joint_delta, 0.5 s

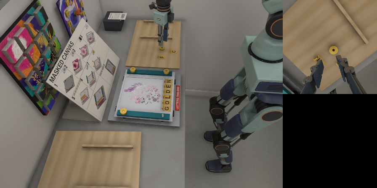R joints 20 36 -6 104 5 41 -3, 475 -199 93, -1 1 -100, -43 -90 0, 38. Torso joints 426. Base. Camera 429 731 799, 13 -61 -78, -99 -13 -6

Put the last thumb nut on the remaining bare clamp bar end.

R540542525477478475394500 B500500500
